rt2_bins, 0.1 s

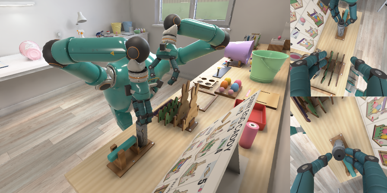R 497 -248 918, 0 0 -100, 99 -13 0, 32, tips 0 -25 146, 12 24 147, -12 24 147. L 412 -88 989, 28 -42 -86, -86 -51 -3, 59, tips 0 39 145, 12 -37 146, -12 -37 146. Base. Camera 883 -472 1261, -73 46 -50, 55 84 -3

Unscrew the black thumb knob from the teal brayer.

0 128 128 128 128 129 86 190 128 128 128 128 128 128 128 128 128 128 128 128 128 128 128 135 128 128 128 128 128 128 128 128 128 128 128 128
